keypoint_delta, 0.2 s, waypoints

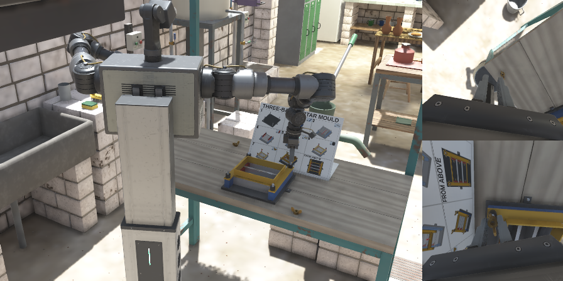R 381 964 1827, 0 100 0, -19 0 -98, 21. L -372 859 1967, 0 100 0, 98 0 22, 20. Base. Camera 1933, 0 43 90, 100 -1 0

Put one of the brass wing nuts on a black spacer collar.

R498504499498500483506501523 L500501501500499498500499499
